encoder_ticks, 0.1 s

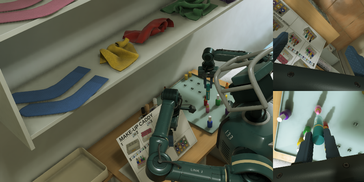R joints 93 115 -91 110 89 -92 82, 234 -565 194, -1 0 -100, 100 5 -1, 21. L joints 101 9 -76 100 -76 104 -86, 351 -33 330, 0 0 -100, 0 100 0, 110. Torso joints 403. Base. Camera 156 968 1362, 25 -75 -61, -97 -23 -12
3107,3354,1011,3296,3066,997,2982,21,3198,2150,1189,3187,1182,3228,1071,110,403,0,0,2048

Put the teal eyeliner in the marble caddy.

3128,3250,1009,3253,3067,983,3048,1,3198,2151,1189,3187,1183,3228,1071,110,403,0,0,2048
